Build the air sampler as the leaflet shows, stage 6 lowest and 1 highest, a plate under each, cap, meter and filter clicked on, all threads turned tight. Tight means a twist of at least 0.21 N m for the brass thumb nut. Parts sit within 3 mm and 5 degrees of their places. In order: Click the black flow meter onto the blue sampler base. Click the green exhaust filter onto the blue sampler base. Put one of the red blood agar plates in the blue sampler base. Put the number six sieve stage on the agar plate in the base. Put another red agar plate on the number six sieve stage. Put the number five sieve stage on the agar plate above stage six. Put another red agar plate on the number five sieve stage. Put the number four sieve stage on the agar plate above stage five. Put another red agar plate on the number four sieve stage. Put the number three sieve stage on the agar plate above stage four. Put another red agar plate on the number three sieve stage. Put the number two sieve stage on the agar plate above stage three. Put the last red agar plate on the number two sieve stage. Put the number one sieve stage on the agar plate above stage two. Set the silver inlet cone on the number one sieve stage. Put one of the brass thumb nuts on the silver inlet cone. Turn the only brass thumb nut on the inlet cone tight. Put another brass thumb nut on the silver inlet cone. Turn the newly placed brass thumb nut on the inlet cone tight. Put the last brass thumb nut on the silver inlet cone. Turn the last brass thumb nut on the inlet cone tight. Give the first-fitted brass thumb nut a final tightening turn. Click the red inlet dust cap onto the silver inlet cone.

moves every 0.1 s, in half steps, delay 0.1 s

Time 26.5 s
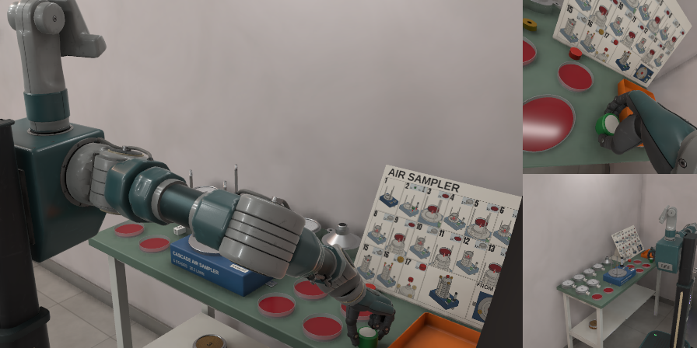C521 R553685506500600500587500549036t515521624i524571625m506573625r490541557l478541551e499590433

R490472507500496500500t502522495i498490498
R479452519500492500500t502520495m500489497
R455448543500482500500i498491498
R434454563500472500500t501519496m500490497
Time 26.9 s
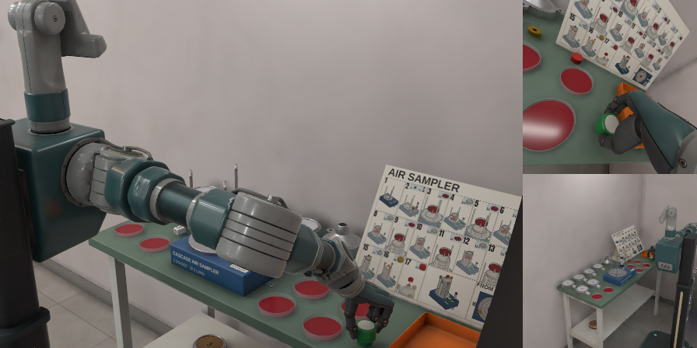C521 R551680508500600500586500552036t516521624i524571625m506573625r490543556l478542551e498589431

R423460576500468500500
R421464578500470500500e513510513
R421468578500470500500e517514517
R421470578500470500500
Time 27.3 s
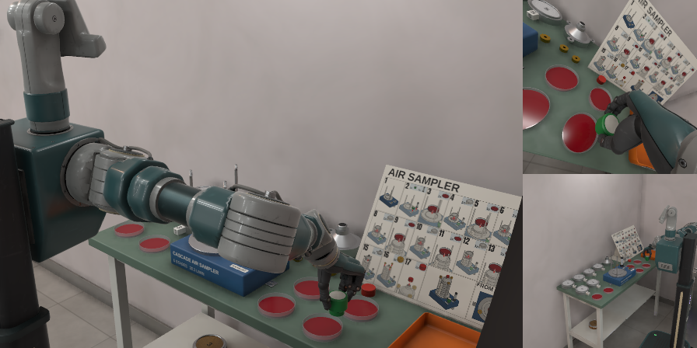C521 R537671522501600500573500568037t516521624i524571625m506573625r490543556l478542551e499589432

R421472578500468500500
R421472578500468502500
R419472578500470502500
R419472578500470500500
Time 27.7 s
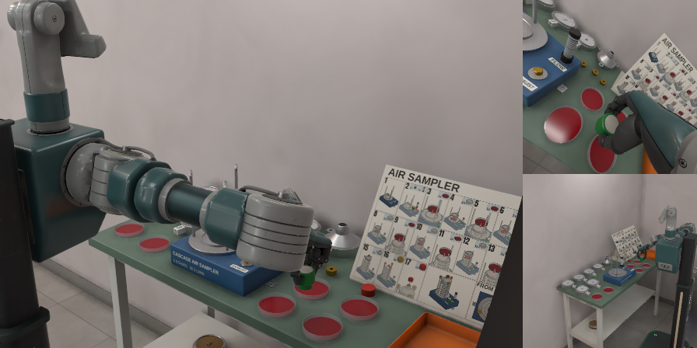C521 R521665538500600500556500583037t516521624i524571625m506573625r490543556l478542551e505592439

R419474578502470500500
R421474578502470500500
R421474578500470500500
R423476574500470500500
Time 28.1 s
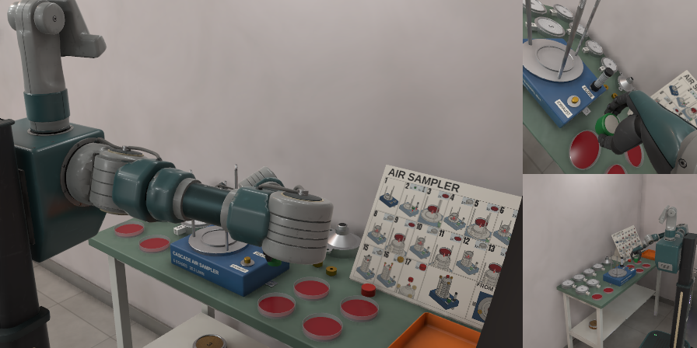C521 R507661553500600500539500592037t516521624i524571625m506573625r490543556l478542551e514596452

R436480561500476500500e527510572
R453486541500482500500e518502551
R475492520e508498524
R490498505
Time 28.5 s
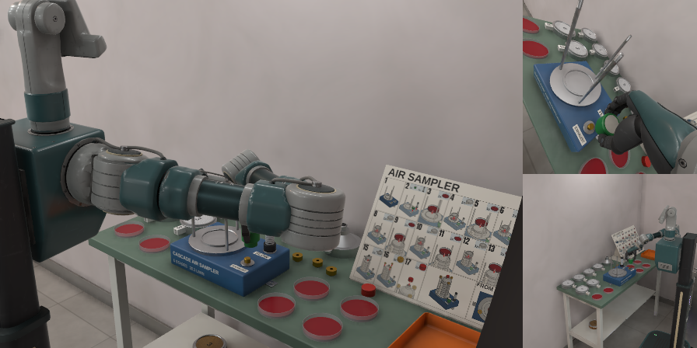C521 R492656568501600500519500598037t516521624i524571625m506573625r490543556l478542551e520599468

hold
hold
R496522502504502500500
R492544503
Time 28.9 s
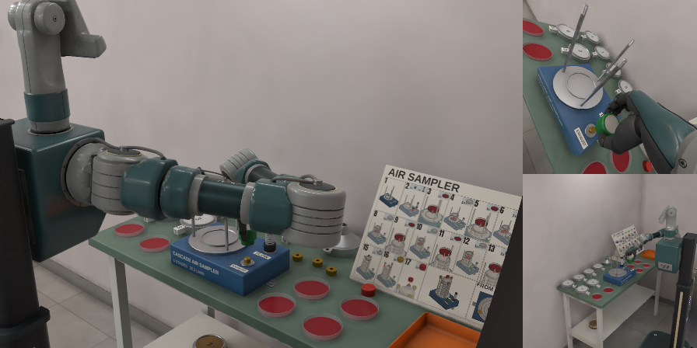C521 R491656569500600500518500598037t516521624i524571625m506573625r490543556l478542551e520599469

R492550501
R496542500502500500500
R498532500
R498524500
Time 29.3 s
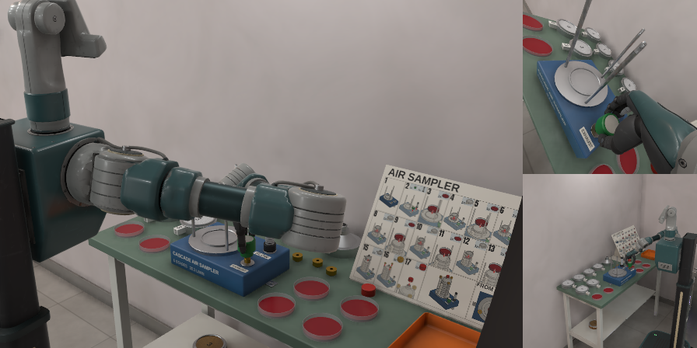C521 R490664569500600502519498598037t516521624i524571625m506573625r490543556l478542551e520602470

R496520500
R496520500
R496518500
R498524498t502523495i499490498m500489497
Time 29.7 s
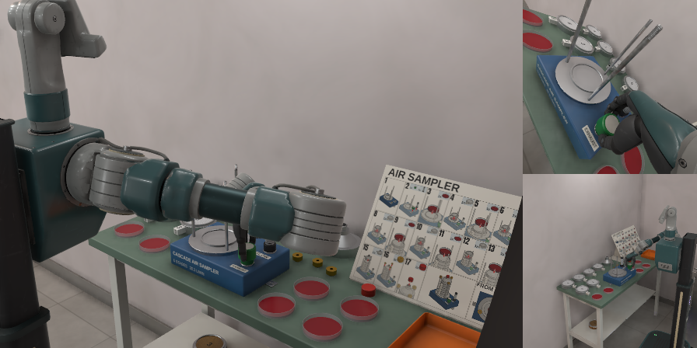C521 R490669569500600503519497598037t515520624i524571625m506573625r490543556l478542551e520604471

R498524498t503527493i499489497m499487496
R498518498t503532490i498486496m499486495
R498506498m500485496
R498494498t504534489i498485496m500485495
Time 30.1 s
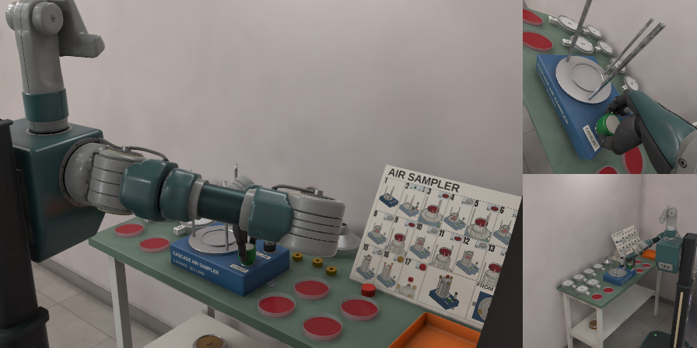C521 R490670569501600503519497598036t514520624i524570625m506572624r490543556l478542551e520604471

R498494500m500484495
Rt504533489
Rt503530491i498486497m500485496
Rt503527492i498488497m501487496
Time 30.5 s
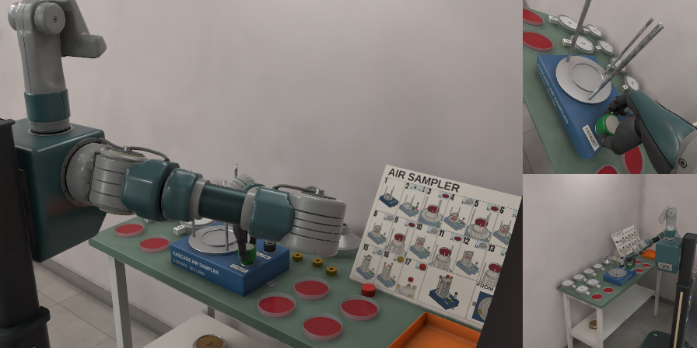C521 R490669569500600502519498598036t515521624i524570625m506573625r490543556l478542551e520604471

Rt502520495i499491498m501490497
Rt501507499i500497499m500497499
Rt500499500i500501500m499500500
Rm499501500
Rt500499500i500502500m500502500
Rt500499500i500502500m500502500
R498492498t500495500i500506500m500506500r500499501l500499501
R498470498t501490499i500510500m501510500r500499502
R498442498t501492500m501507500r500498506l501498505
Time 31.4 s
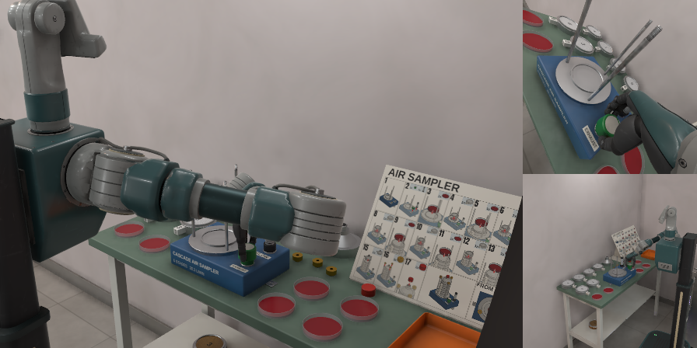C521 R490669569500600503519497598044t514517625i524574625m505576625r490543556l478541551e520603470

R496414500t500496500r500499504l501499504
R496398500r500499507l501498504
R496390498t500501500r500499505l500500504
R498390498l500500504
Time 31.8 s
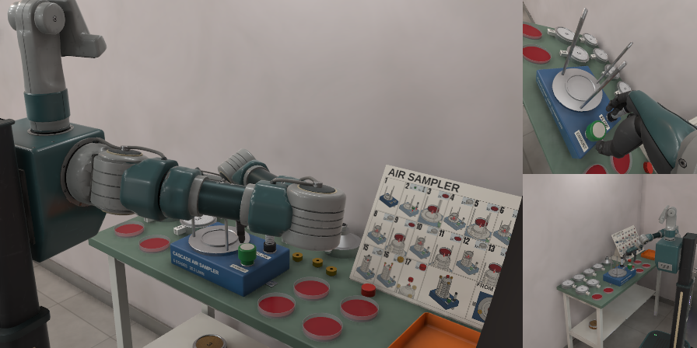C521 R490653569500600503519497598059t515509624i524582625m506583625r490541562l479539556e520599469

R498390498
R496396500i499501500r500500501
R496416500e500472506
R496438500e500476506
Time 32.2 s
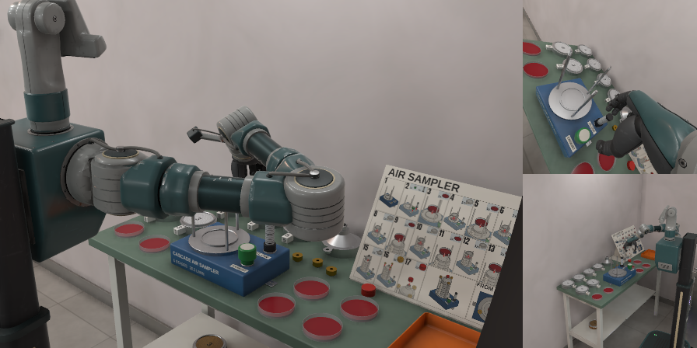C521 R490630569500600503519497598058t515510624i524583625m506583625r490540566l478539559e520593469

R498466500
hold
hold
hold
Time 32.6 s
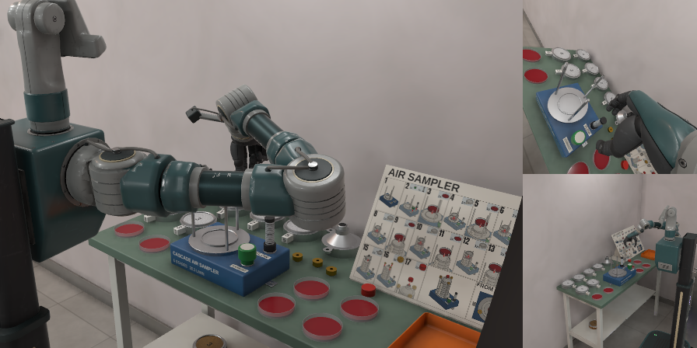C521 R490621569500600502519498598059t515510624i523583625m506583625r490540566l478539560e521590471

R496500498
hold
B501503500
B503513500
B505528500
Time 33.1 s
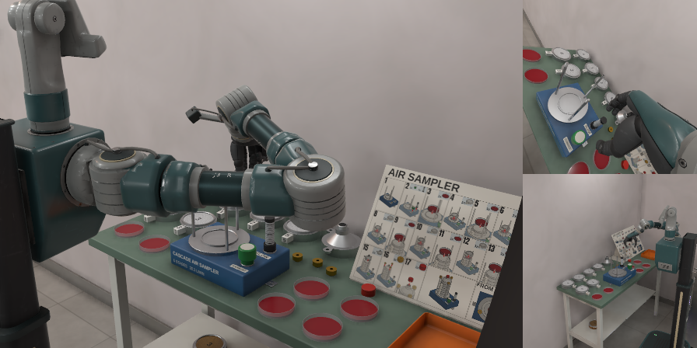C521 R490622569500600502519498598059t515510624i523583625m506583625r490540566l478539560e521590471

B507543500
B508553501
B509560501
B510562501
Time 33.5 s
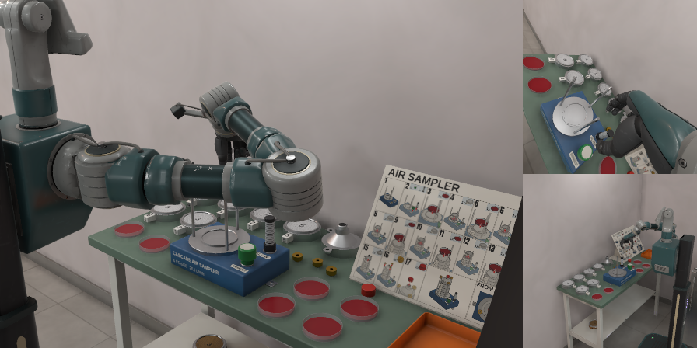C521 R478622580500600502519498598059t515510624i523583625m506583625r490540566l478539560e509590483

B510559500
B509553500
B507543500
B505531500
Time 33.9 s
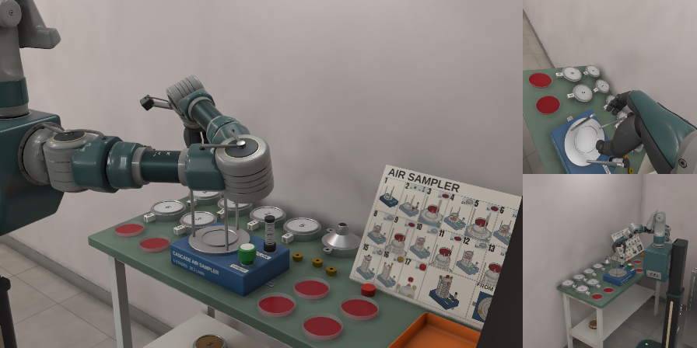C521 R459622598500600502518498598059t515510624i523583625m506583625r490540566l478539560e490590499

B502516500
hold
hold
hold
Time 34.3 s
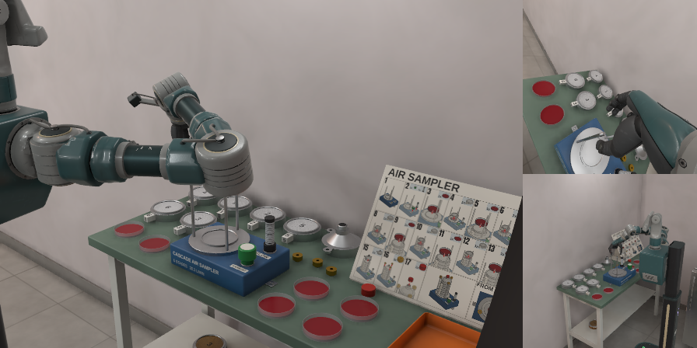C521 R453622604500600502519498598059t515510624i523583625m506583625r490540566l478539560e484590504

hold
hold
hold
hold
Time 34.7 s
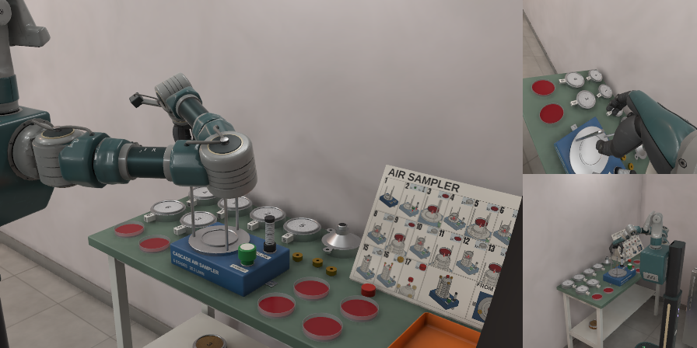C521 R453622603500600502518498598059t515510624i523583625m506583625r490540566l478539560e484590505

hold
hold
hold
Rt500499500i500503500
Rt500488500i500515498m500508499r500499505l501499501
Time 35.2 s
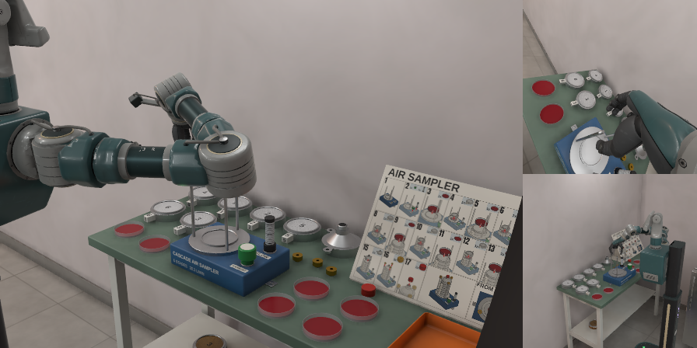C521 R453622603500600502518498598059t515510624i523583625m506583625r490540566l478539560e484590505

Rt498472496i499527493m500521496r498509529l501500515
Rt498463488i498535487m499538488r496544547l497520540
Rt499467484i498531485m498537485r496579536l492562539
Rt501479485i499521488m498524489r495581510l489583510
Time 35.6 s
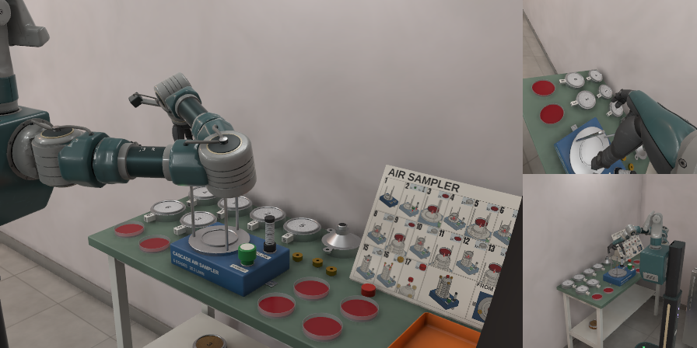C521 R453622603500600502518498598096t513479619i522615617m506612619r487561607l478545589e484590505

Rt502490491m499512492r502551492l492563489
Rl499528483
Rr503506496l501509491
R503498492500506500500t500506506i500493506m500493506r501495505l503495505
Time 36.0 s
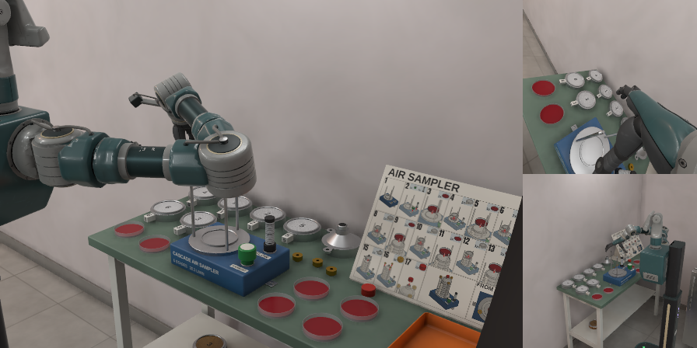C521 R453622603500600502518498598096t515464607i522630608m504630608r487628606l469620589e484590505

R519494479500514500500t500512509i500487510m500489510r500489509l502492508
R533496462500524500500t500512509i500486510m500489509r500488509l502490509
R545504451500532500500t500510506i500486509m500488508r500488509l501490508
R550516446500536500500i500488508m500488508r500488507l500490507
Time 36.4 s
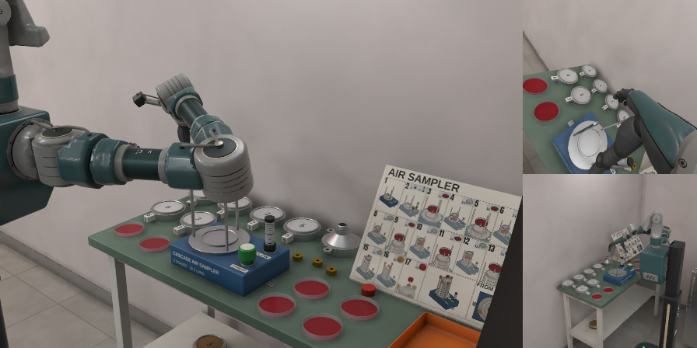C521 R459621598500600502531498595096t515475615i521617617m504619618r488618615l472613596e483590500

R550524446498538500500t500504502i500490506m500488507r500489506l500495504
R549530448498538500500t500503502i500494503m500495503r500494503l500496503
R547532451500538498500t500505503i500496502m500496502r500497501
R547534451500538498500t500507504
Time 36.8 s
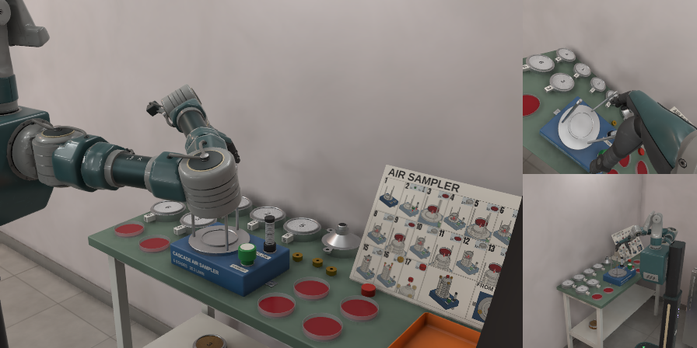C521 R470627587500600502556498583096t515481619i521606624m504608625r488607621l472605602e477592487

R545538449498536500500t500504501m500498500
R545540451498536500500t500514503i499492503m500494501
R547540453500538500500t500503502i500502500m500499500
R545540453500538500500t500507502i500497501m500498500
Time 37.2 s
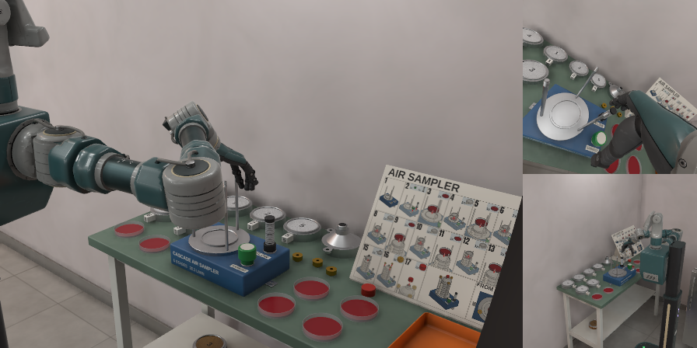C521 R480635576501600501576499565096t515491623i521600626m504603626r488606621l472604602e472593478

R545542453500538500500t500493498i500505498m500503499
R545542453500538498500t500501501i500501500m500501500
R545542453498538498500t500496500i500503499m500502500
R543542453498538500500e489504485
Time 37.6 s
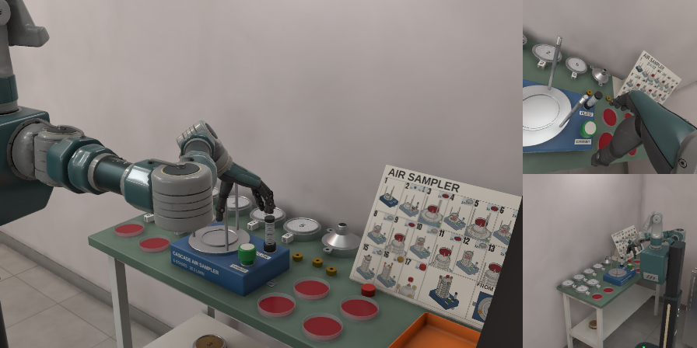C521 R489643567501600501589498545096t515489623i521601626m504605625r488606621l472604603e467592472

R545540453500536500500e489504485
R545540453500536500500e491502489
R545540453500538500500e496498494
R545542453500538500500e498500498
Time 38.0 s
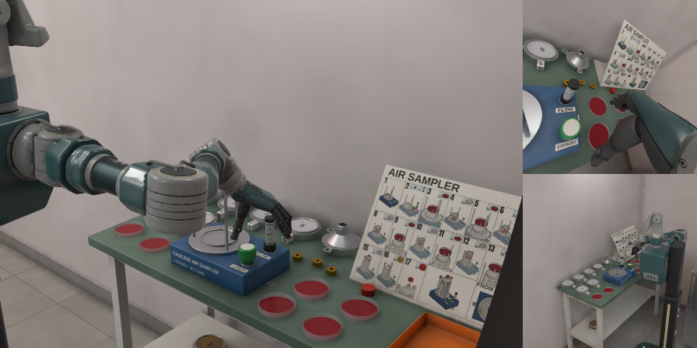C521 R500653556501600500599499516096t515488623i521605625m504605625r488606621l472604603e465592470

R547540453500538500500
R545538453500538500500
R545536451498538500500
R547536451498536500500
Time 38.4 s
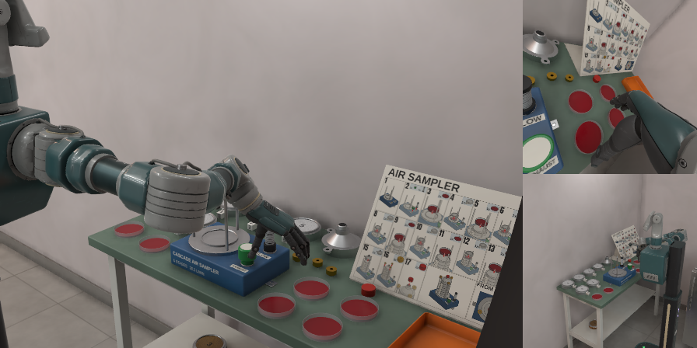C521 R510662546500600500599500488096t515488623i521605625m504605625r488606621l472604603e465592470

R547536451500536500500
R549534450500538500500
R549530450500538500500
R549528448500538500500
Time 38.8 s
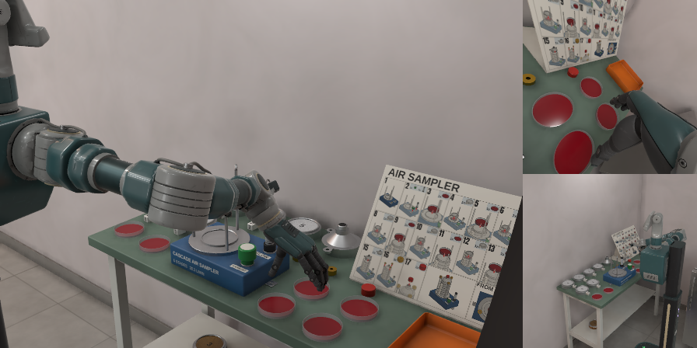C521 R519668536500600500594500465096t515488623i521605625m504605625r488606621l472604603e467592472

R549524448500536498500
R545518453500532498500
R537514461500528500500
R524506474500518500500
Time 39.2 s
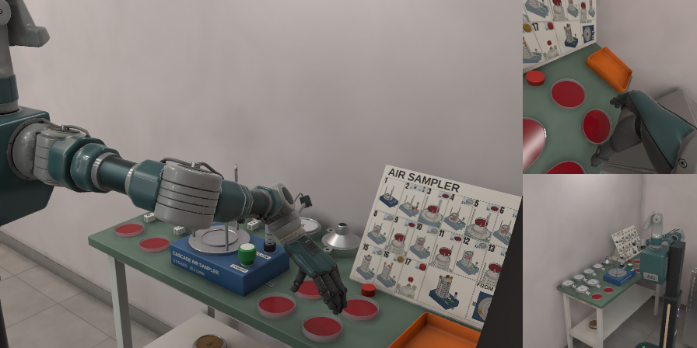C521 R531674525500600500580500440096t515488623i521605625m504605625r488606621l472604603e469593474

hold
R500498498
hold
hold
R498520504500502500500
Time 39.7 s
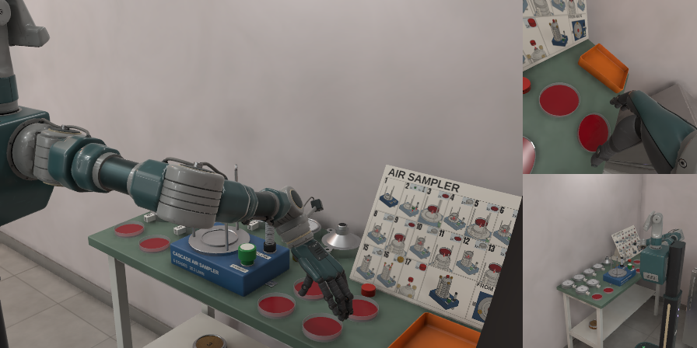C521 R533675523500600500576500435096t515488623i521605625m504605625r488606621l472604603e470593475

R499540508
R499552508
R498550504
R498542500
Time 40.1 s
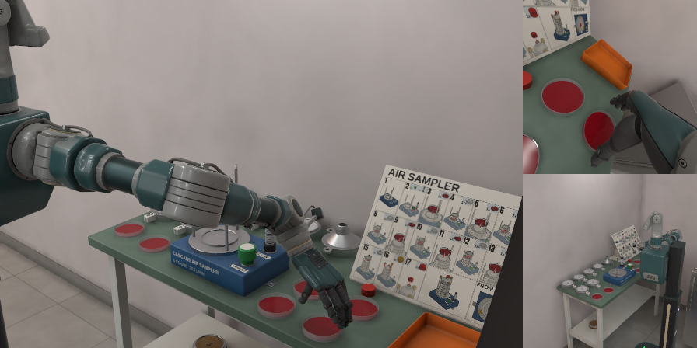C521 R533681524500600500576500435096t515488623i521605625m504605625r488606621l472604603e472595479

R496528500t500506502i500497501m500498500r500496500l500498501
R496514500t500508502i500492501m500492500r500491500l500494503
Rt500507501i500488501m500488500r500488500l500493504
Ri500496500r500494500l500495502
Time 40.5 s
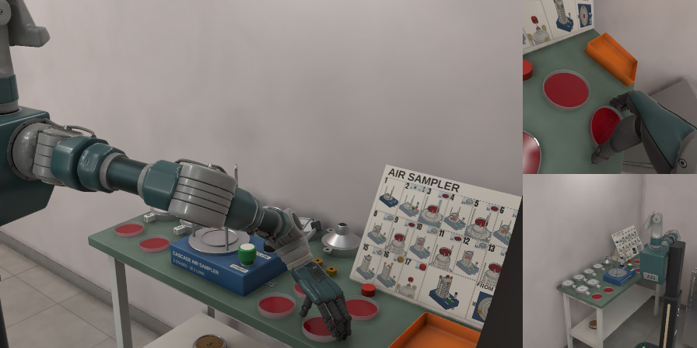C521 R533689524500600500576500435096t515491624i521603625m504604625r488604621l472603603e474596482

R498498500t500502499i500497499r500496500
Rt500499500i500501500m500501500r500497500l500499501
Rt500507501i500497500m500499500r500495500l500496502
Rt500514502i500494501m500497500
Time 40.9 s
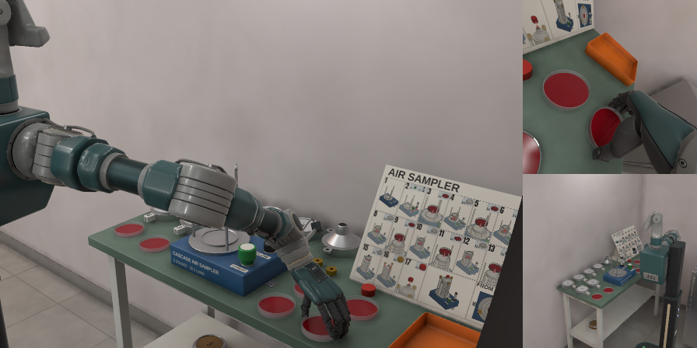C521 R533689524500600500576500435084t515496624i521594625m504595625r488594621l472596606e474596482

Rt500519502i500490501m500494500r499497500l501495502
Rt500517501m500493500r500496500
hold
hold
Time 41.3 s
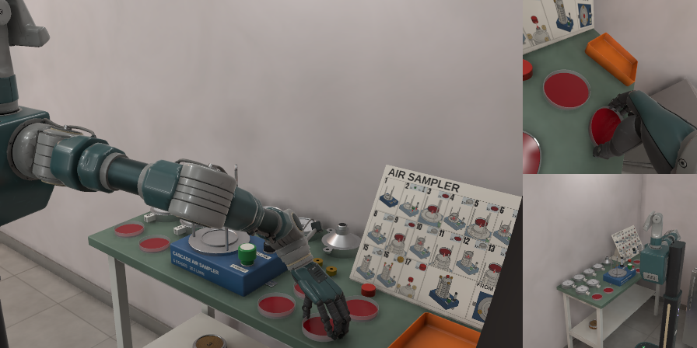C521 R533689524500600500576500435079t516499625i521593626m504595625r487591621l473591609e474596482

hold
R498498498t499516501
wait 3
R496470500500498498500
R492442503500492498500
R483416515500484500500
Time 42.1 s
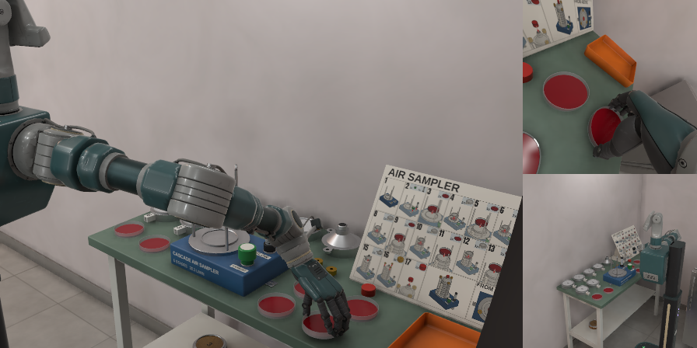C521 R533685524500600500576500436079t516499625i521592626m504595625r488591621l473591609e474596481

R472406528500478500500
R463404543500474500500
R455410551500472500500
R450414558500472500500
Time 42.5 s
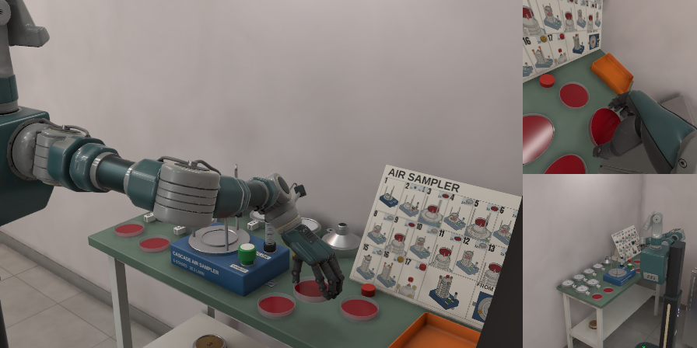C521 R528666531500600500586500449079t516499625i521592626m504595625r488591621l473591609e469592474

R446420562500474500500
R442424564500474500500
R442428566500472500500
R441430568500472502500
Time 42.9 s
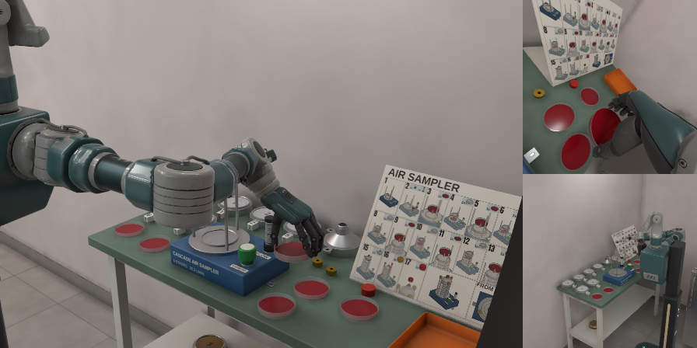C521 R517650544501600500594499467079t516499625i521592626m504595626r488591621l473591609e468591472

R439432570500472502500
R437436573500472500500e526512534
R437438573500472500500t498515501e529508542
R435440575500474500500e532502550
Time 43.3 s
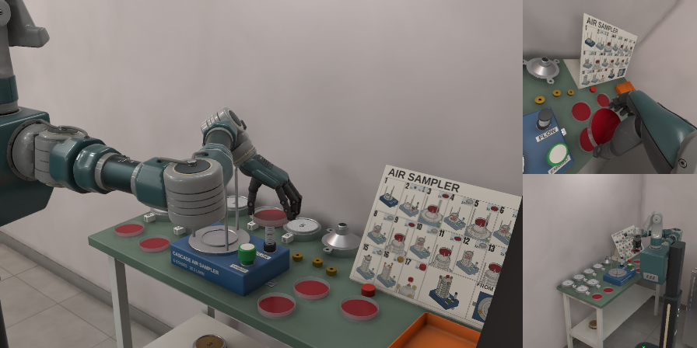C521 R506638557501600500599499484079t516499625i521592626m504595626r488591621l473591609e472593478

R435444575500474500500e532496558
R433448577500472500500
R431450577500472502500
R431454579500472502500
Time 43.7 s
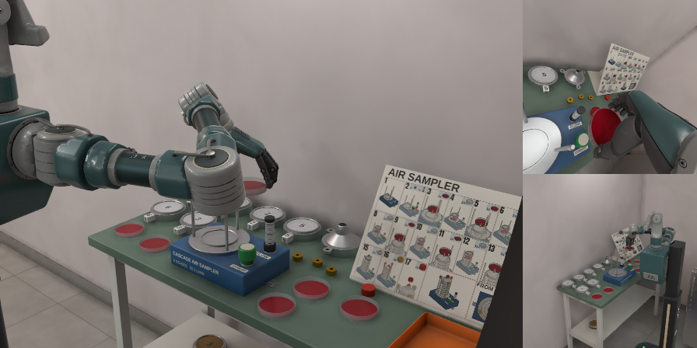C521 R491624575501600500600499507079t514499625i521592626m504595626r488591621l473591609e479593491

R430460581500474500500e524472581
R428472583500474500500e520464583
R429484579500474500500e514474581
R446512560500478500500t500516501i499493500e510500555
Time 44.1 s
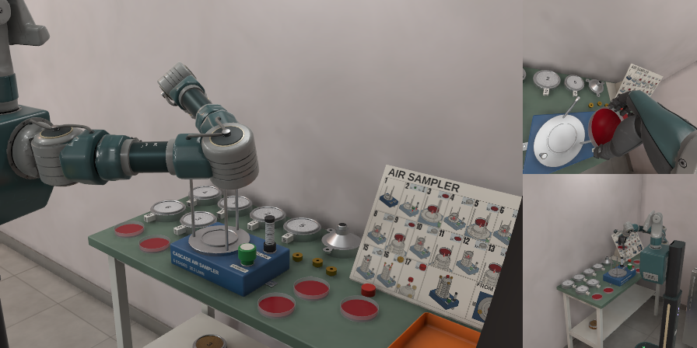C521 R477617592501600500597500526079t514499625i521592626m504595626r488591621l473591609e485588510

R466530536502482500500
R483526513
R492510503
R496500500500500500500
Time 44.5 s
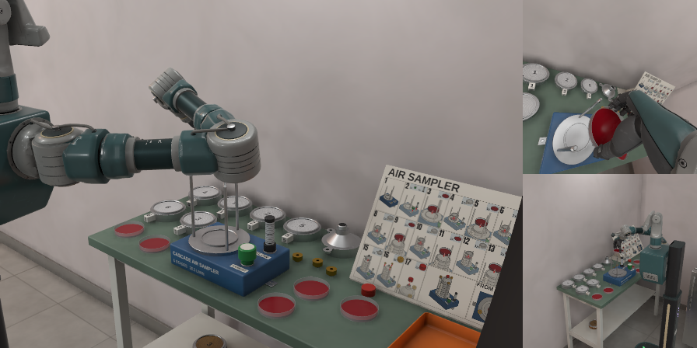C521 R471622599500600500593499536079t515499625i521592626m504595626r488591621l473591609e486588518

hold
R498502500
R502526504500498502500
R507554508498496502500
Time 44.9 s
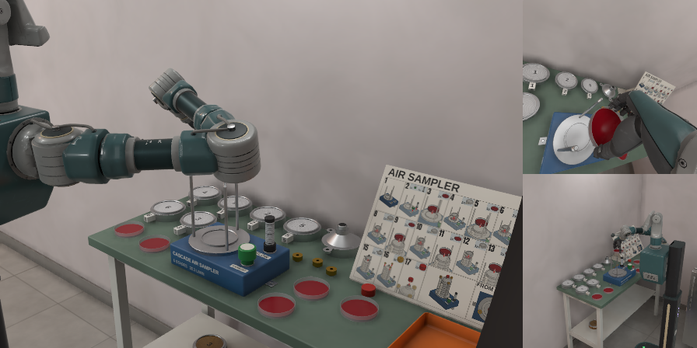C521 R471622599500600500593500536079t515499625i521592626m504595626r488591621l473591609e486588518

R505584508498498502500
R500600504
R496610500
R496608498t501516501i499493501r501496501
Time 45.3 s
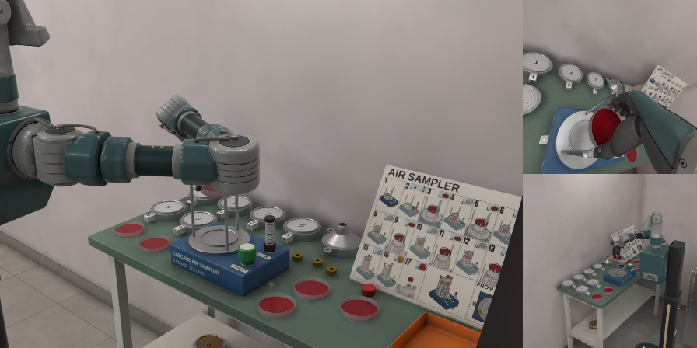C521 R472638601499600499593502537079t515499625i521592626m504595625r488591621l473591609e486594517

R498608498
R498602500
R498584500r501498500
R496558500
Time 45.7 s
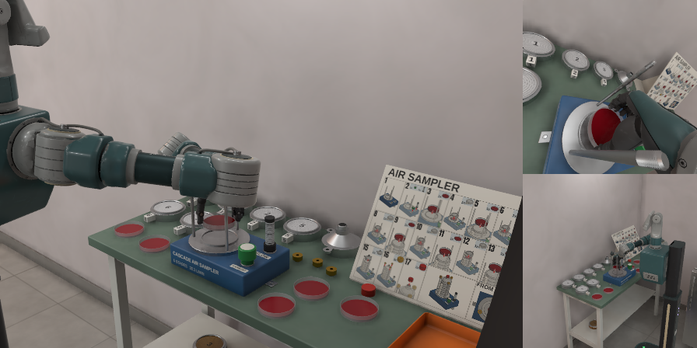C521 R472663600499600499593502537079t516499625i521592626m504594626r488590622l473591609e486602517

R496530500
hold
hold
hold
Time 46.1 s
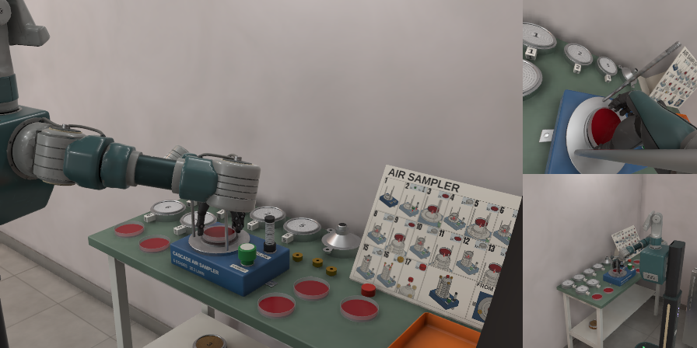C521 R472669600499600499593501537079t516499625i521592626m504594626r488591622l473591609e486606518

R498508498500500498500
R496516496t499512501i500494500m500495500e500500502
Rt500504500i500498500m500498500r500499500
Rt500499500i500501500m500501500r500501500
R498504498t500499500i500502500m500502500r500502500l500502499
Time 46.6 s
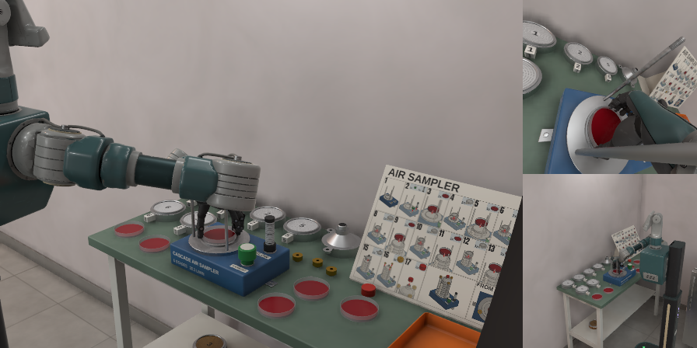C521 R472671600500600500593500537080t516499625i521592626m504594625r488591622l473591609e486606519

Rt500499500i500502500m500503500r500503500
Rt500498500i500503500m500503500r500503500l500503499
Rt500495500i500508500m500508501r500507500l500505498
Rt500492498i500508499m500509500r500510500l500509496
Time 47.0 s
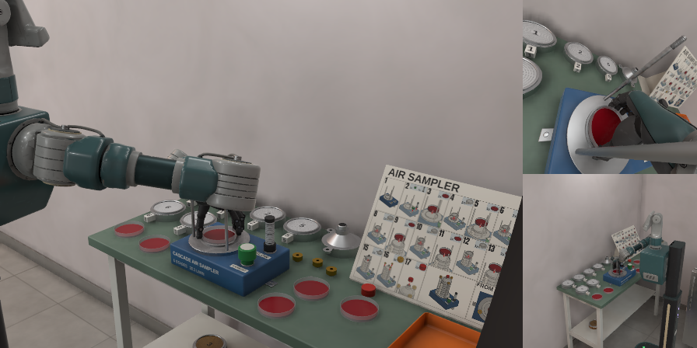C521 R472671600500600500593500537085t516496625i521595626m504597625r488594622l473593608e486606519

Rt500493498i500506499m500508500l500508496
Rt500497499m500502499r500505500
Rt500500501i500503499m500499500
hold
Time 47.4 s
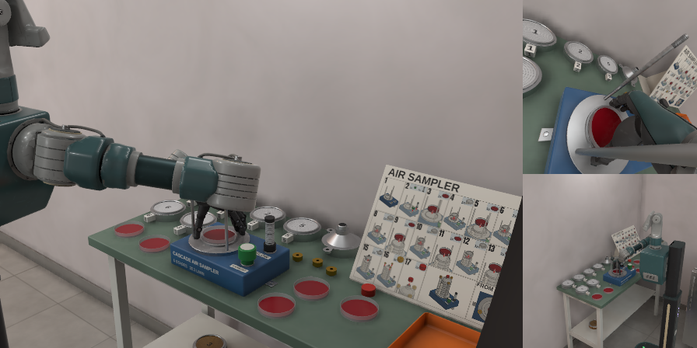C521 R472672600499600499593501537096t515489623i521603625m504606625r488603622l472602604e486606518

hold
hold
hold
R498470500
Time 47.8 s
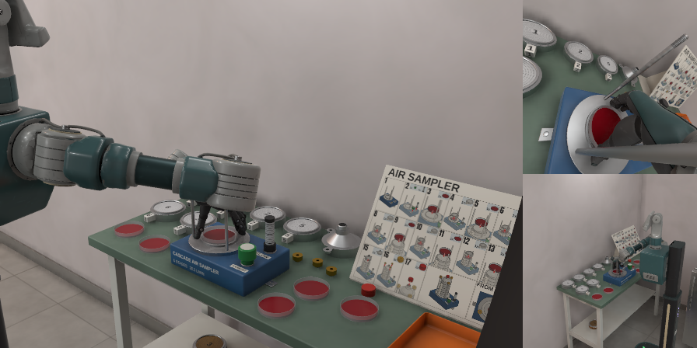C521 R472672600499600499593501537096t515490623i521604625m504604625r488604622l472602603e486606518

R498438500
R496410500
R496398498
R496390498
